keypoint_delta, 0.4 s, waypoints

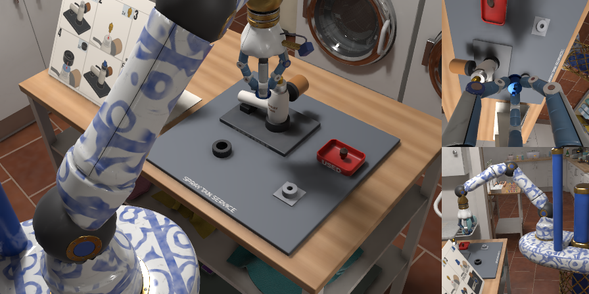R 53 650 881, 0 100 0, -89 0 -46, 19, tips 0 -19 146, 15 9 146, -15 8 146. Base. Camera 1699, -3 68 73, 100 5 0

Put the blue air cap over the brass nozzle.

R534496570488499493515500506t500507497i491495495m509494495 B500500500
